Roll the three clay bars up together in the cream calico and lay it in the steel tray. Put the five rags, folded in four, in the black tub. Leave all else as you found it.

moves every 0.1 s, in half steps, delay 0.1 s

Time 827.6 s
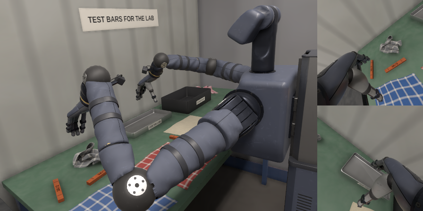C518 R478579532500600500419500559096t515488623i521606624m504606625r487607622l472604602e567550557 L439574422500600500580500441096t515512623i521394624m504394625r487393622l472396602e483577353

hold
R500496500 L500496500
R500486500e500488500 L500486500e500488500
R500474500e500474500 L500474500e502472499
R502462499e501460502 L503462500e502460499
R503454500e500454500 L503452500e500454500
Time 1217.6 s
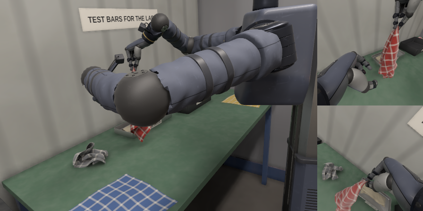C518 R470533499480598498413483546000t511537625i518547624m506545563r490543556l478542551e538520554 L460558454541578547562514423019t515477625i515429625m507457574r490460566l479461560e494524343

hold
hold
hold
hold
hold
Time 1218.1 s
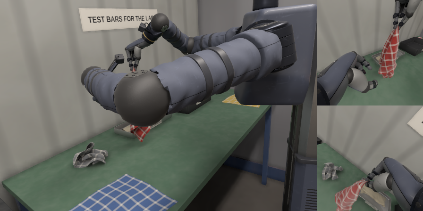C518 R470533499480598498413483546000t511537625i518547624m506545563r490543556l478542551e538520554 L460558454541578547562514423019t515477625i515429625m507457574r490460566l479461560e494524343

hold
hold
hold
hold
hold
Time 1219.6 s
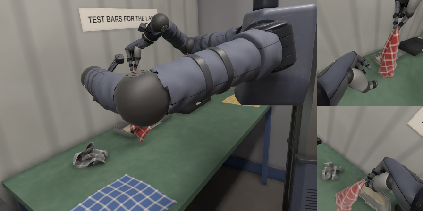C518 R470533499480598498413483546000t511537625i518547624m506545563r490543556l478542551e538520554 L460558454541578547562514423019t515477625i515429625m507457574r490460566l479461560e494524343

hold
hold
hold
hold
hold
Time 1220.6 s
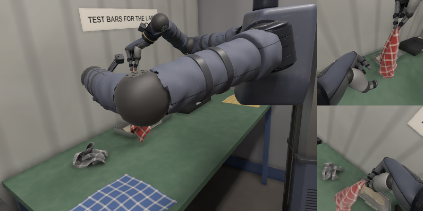C518 R470533499480598499413483546000t511537625i518547624m506545563r490543556l478542551e538520554 L460558454541578547562514423019t515477625i515429625m507457574r490460566l479461560e494524343

hold
hold
hold
hold
hold
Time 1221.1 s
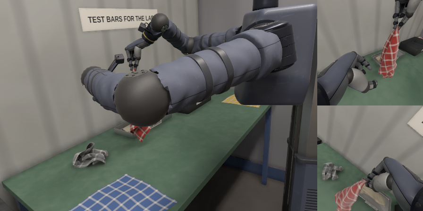C518 R470533499480598498413483546000t511537625i519547624m506545563r490543556l478542551e538520554 L460558454541578547562514423019t515477625i515429625m507457574r490460566l479461560e494524343

hold
hold
hold
hold
hold
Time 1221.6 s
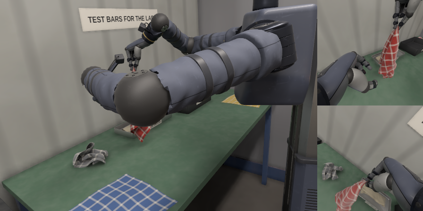C518 R470533499480598498413483546000t511537625i519547624m506545563r490543556l478542551e538520554 L460558454541578547562514423019t515477625i515429625m507457574r490460566l479461560e494524343

hold
hold
hold
hold
hold
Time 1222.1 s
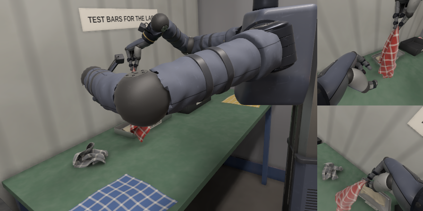C518 R470533499480598498413483546000t511537625i519547624m506545563r490543556l478542551e538520554 L460558454541578547562514423019t515477625i515429625m507457574r490460566l479461560e494524343

hold
hold
hold
hold
hold
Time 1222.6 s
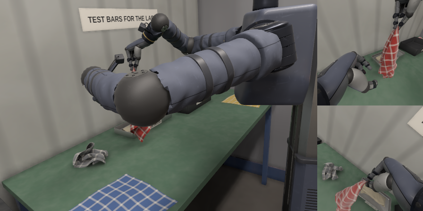C518 R470533499480598498413483546000t511538625i519547624m506545563r490543556l478542551e538520554 L460558454541578547562514423019t515477625i515429625m507457574r490460566l479461560e494524343

hold
hold
hold
hold
hold
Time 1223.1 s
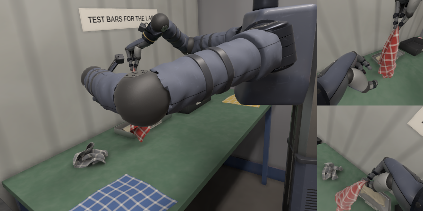C518 R470533499480598498413483546000t511538625i519547624m506545563r490543556l478542551e538520554 L460558454541578547562514423019t515477625i515429625m507457574r490460566l479461560e494524343

hold
hold
hold
hold
hold
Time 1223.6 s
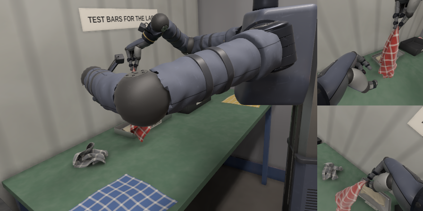C518 R470533499480598498413483546000t511538625i519547624m506545563r490543556l478542551e538520554 L460558454541578547562514423019t515477625i515429625m507457574r490460566l479461560e494524343

hold
hold
hold
hold
hold
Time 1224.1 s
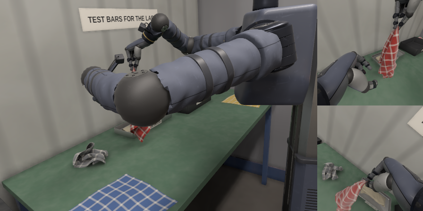C518 R470533499480598498413483546000t511538625i519547624m506545563r490543556l478542551e538520554 L460558454541578547562514423019t515477625i515429625m507457574r490460566l479461560e494524343

hold
hold
hold
hold
hold
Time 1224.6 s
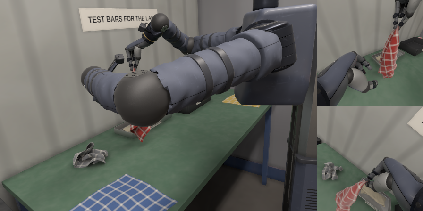C518 R470533499480598498413483546000t511538625i519547624m506545563r490543556l478542551e538520554 L460558454541578547562514423019t515477625i515429625m507457574r490460566l479461560e494524343

hold
hold
hold
hold
hold
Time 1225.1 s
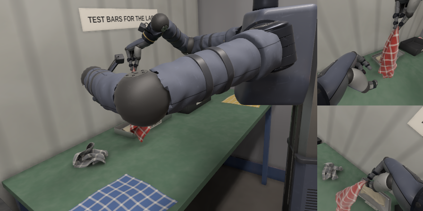C518 R470533499480598498413483546000t511538625i519547624m506545563r490543556l478542551e538520554 L460558454541578547562514423019t515477625i515429625m507457574r490460566l479461560e494524343

hold
hold
hold
hold
hold
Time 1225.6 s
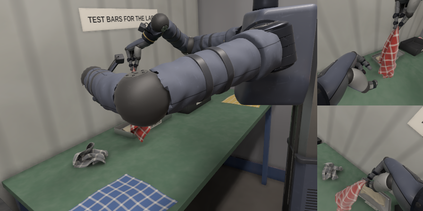C518 R470533499480598498413483546000t511538625i519547624m506545563r490543556l478542551e538520554 L460558454541578547562514423019t515477625i515429625m507457574r490460566l479461560e494524343

hold
hold
hold
hold
hold
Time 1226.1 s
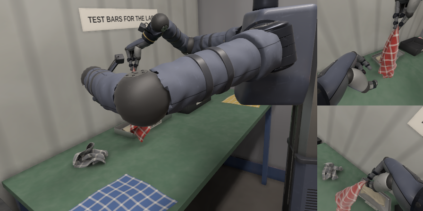C518 R470533499480598498413483546000t511538625i519547624m506545563r490543556l478542551e538520554 L460558454541578547562514423019t515477625i515429625m507457574r490460566l479461560e494524343

hold
hold
hold
hold
hold
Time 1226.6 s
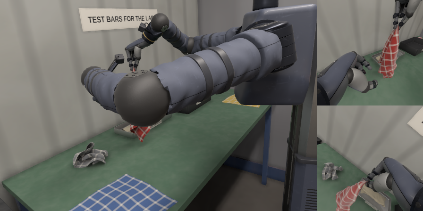C518 R470533499480598498413483546000t511538625i519547624m506545563r490543556l478542551e538520554 L460558454541578547562514423019t515477625i515429625m507457574r490460566l479461560e494524343

hold
hold
hold
hold
hold
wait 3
